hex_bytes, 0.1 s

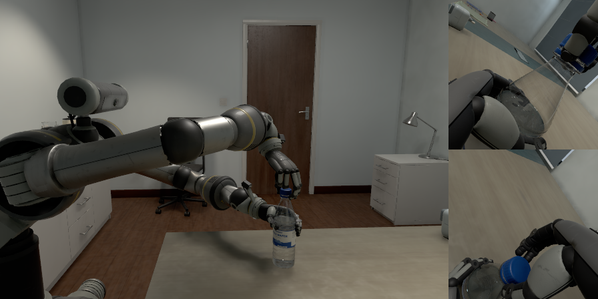R 165 257 783, 0 100 0, 56 0 -83, 36, tips 13 13 105, 20 63 106, 5 62 106, -8 34 56, -18 33 50. L 168 348 772, 11 18 -98, -99 1 -11, 42, tips 14 -10 104, 18 -65 105, 4 -65 105, -10 -69 102, -23 -76 92. Camera 466, 0 17 98, 100 0 0

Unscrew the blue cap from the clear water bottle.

8008008008008008009AA8008008008007ED8007FF7F28008008008008008008008008007FF800800800A90800800800800800800800800800800800800800800800
